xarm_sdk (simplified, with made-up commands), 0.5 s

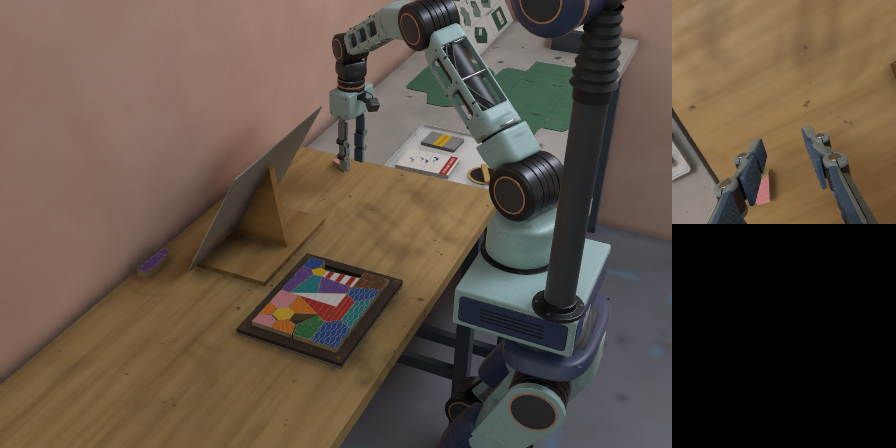R 532 -296 80, -2 1 -100, 20 98 0, 45. Base. Camera -299 1390 1086, 39 -75 -54, -89 -46 -1
arm.set_servo_cartesian([532.5, -296.1, 80.2, 179.8, -1.0, 168.7])
arm.set_gripper_position(280)
base.move(0.0, 0.0, 0.0)

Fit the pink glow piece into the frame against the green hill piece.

arm.set_servo_cartesian([595.3, -365.8, 70.5, 180.0, -0.5, 155.9])
base.move(0.2, 0.2, 0.0)
